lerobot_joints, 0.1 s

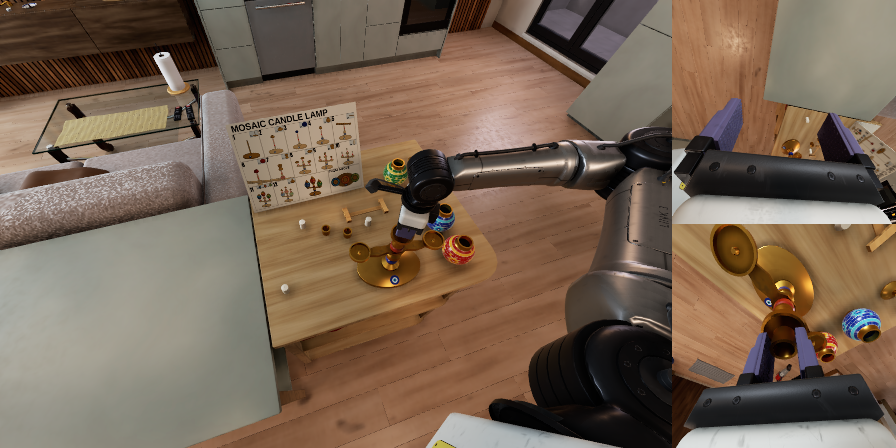R joints 81 85 -93 132 81 -81 -163, 342 -386 238, 1 0 -100, 51 -86 0, 29. L joints 116 64 -96 119 108 -99 124, 420 310 445, 0 0 -100, 93 -36 0, 94. Torso joints 397. Base. Camera 212 -46 753, 40 -36 -84, -66 -75 0
{"right_j1.pos": 80.8, "right_j2.pos": 85.0, "right_j3.pos": -93.0, "right_j4.pos": 132.3, "right_j5.pos": 81.0, "right_j6.pos": -81.1, "right_j7.pos": -162.9, "right_grip.pos": 31, "left_j1.pos": 115.8, "left_j2.pos": 64.0, "left_j3.pos": -96.4, "left_j4.pos": 118.7, "left_j5.pos": 108.0, "left_j6.pos": -99.2, "left_j7.pos": 124.3, "left_grip.pos": 100, "t1.pos": 397.2, "forward.pos": 0.0, "left.pos": 0.0, "turn_left.pos": 0.0}

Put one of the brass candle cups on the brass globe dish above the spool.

{"right_j1.pos": 80.0, "right_j2.pos": 84.7, "right_j3.pos": -93.4, "right_j4.pos": 132.1, "right_j5.pos": 80.2, "right_j6.pos": -80.3, "right_j7.pos": -162.7, "right_grip.pos": 0, "left_j1.pos": 115.8, "left_j2.pos": 64.0, "left_j3.pos": -96.4, "left_j4.pos": 118.7, "left_j5.pos": 108.0, "left_j6.pos": -99.2, "left_j7.pos": 124.4, "left_grip.pos": 100, "t1.pos": 397.2, "forward.pos": 0.1, "left.pos": 0.1, "turn_left.pos": 0.0}
